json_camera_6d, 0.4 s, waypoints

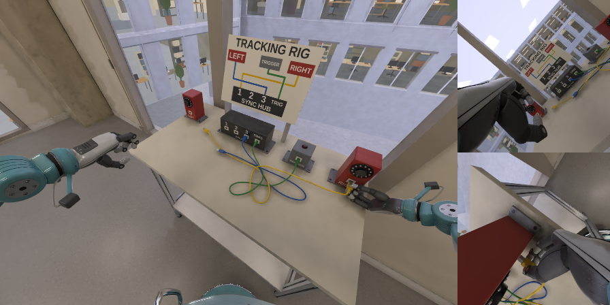R 453 132 594, -71 -51 49, 4 66 75, 9, tips 16 34 125, 24 58 125, 7 57 125. L -291 2 488, 24 19 95, -50 87 -5, 16, tips 17 -25 107, 17 -68 108, 6 -43 74. Base. Head 0 46. Camera 570, 0 -69 -72
{"right": {"position": [0.453, 0.132, 0.594], "rotation": [0.703, -0.550, 0.451, 0.039, 0.662, 0.748], "gripper": 0.009, "thumb": [0.016, 0.034, 0.125], "index": [0.024, 0.058, 0.125], "middle": [0.007, 0.057, 0.125]}, "left": {"position": [-0.291, 0.002, 0.488], "rotation": [0.834, 0.460, -0.304, -0.497, 0.866, -0.053], "gripper": 0.016, "thumb": [0.017, -0.025, 0.107], "index": [0.017, -0.068, 0.108], "middle": [0.006, -0.043, 0.074]}, "base": [0.000, 0.000, 0.000], "head": [0.001, 0.802]}

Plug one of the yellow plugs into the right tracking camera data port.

{"right": {"position": [0.455, 0.130, 0.595], "rotation": [0.706, -0.545, 0.452, 0.038, 0.666, 0.745], "gripper": 0.000, "thumb": [0.020, 0.057, 0.116], "index": [0.021, 0.046, 0.120], "middle": [0.006, 0.047, 0.120]}, "left": {"position": [-0.290, 0.003, 0.488], "rotation": [0.834, 0.460, -0.304, -0.497, 0.866, -0.053], "gripper": 0.016, "thumb": [0.017, -0.025, 0.107], "index": [0.017, -0.068, 0.107], "middle": [0.006, -0.044, 0.074]}, "base": [0.000, 0.000, 0.000], "head": [0.009, 0.801]}
